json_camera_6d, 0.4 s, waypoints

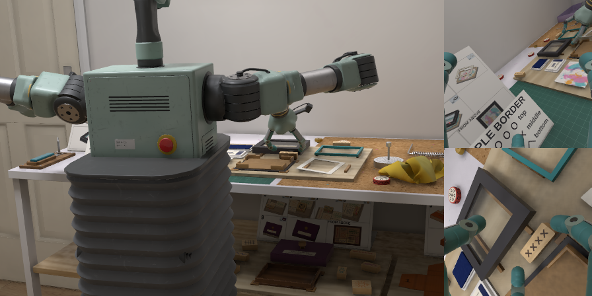R 214 -21 2034, 26 60 75, -23 80 -56, 83, tips 0 -49 147, 43 25 146, -43 25 146. L -369 -150 2019, 89 -5 45, 45 6 -89, 142, tips 0 82 147, 71 -41 147, -71 -41 147. Base. Camera 1313, -5 -97 -22
{"right": {"position": [0.214, -0.021, 2.034], "rotation": [0.939, 0.025, -0.342, -0.225, 0.797, -0.561], "gripper": 0.083, "thumb": [0.000, -0.049, 0.147], "index": [0.043, 0.025, 0.146], "middle": [-0.043, 0.025, 0.146]}, "left": {"position": [-0.369, -0.150, 2.019], "rotation": [-0.012, -0.997, -0.078, 0.450, 0.064, -0.891], "gripper": 0.142, "thumb": [0.000, 0.082, 0.147], "index": [0.071, -0.041, 0.147], "middle": [-0.071, -0.041, 0.147]}, "base": [0.000, 0.000, 0.000]}

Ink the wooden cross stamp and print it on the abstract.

{"right": {"position": [0.217, 0.001, 2.043], "rotation": [0.934, 0.031, -0.355, -0.238, 0.796, -0.556], "gripper": 0.084, "thumb": [0.000, -0.050, 0.147], "index": [0.043, 0.025, 0.147], "middle": [-0.043, 0.025, 0.147]}, "left": {"position": [-0.368, -0.151, 2.018], "rotation": [-0.011, -0.997, -0.080, 0.450, 0.066, -0.891], "gripper": 0.142, "thumb": [0.000, 0.082, 0.147], "index": [0.071, -0.041, 0.147], "middle": [-0.071, -0.041, 0.147]}, "base": [0.000, 0.000, 0.000]}
